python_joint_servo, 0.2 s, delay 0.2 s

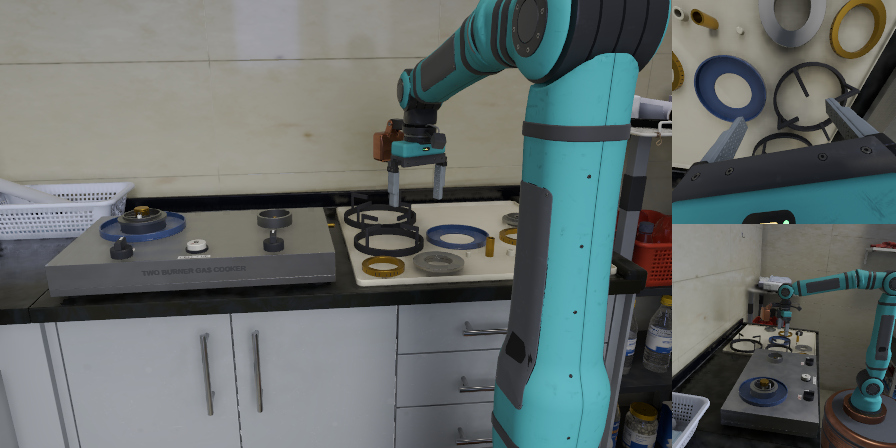R joints -2 -4 109 1 75 -23, 609 24 114, 0 1 -100, -43 90 1, 110. Camera -461 302 402, 95 -9 -30, -10 -99 -2
arm.servo_j([-0.039, -0.068, 1.897, 0.012, 1.309, -0.404])
arm.gripper.move(0.110)

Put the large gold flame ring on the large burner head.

arm.servo_j([0.211, -0.037, 1.912, 0.004, 1.267, -0.697])
